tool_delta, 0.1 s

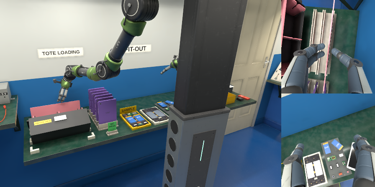R 252 423 1519, -20 76 62, 97 5 25, 126, tips 0 -75 146, 12 74 147, -12 74 147. L -535 562 1254, -33 90 -28, -50 8 86, 16, tips 0 17 145, 12 -16 146, -12 -16 146. Base. Camera 1542, 1 37 93, 100 -3 0

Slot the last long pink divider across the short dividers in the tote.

R500500501500500500500 L496501510500499500500t500500500i500500500m500500500 B500500500
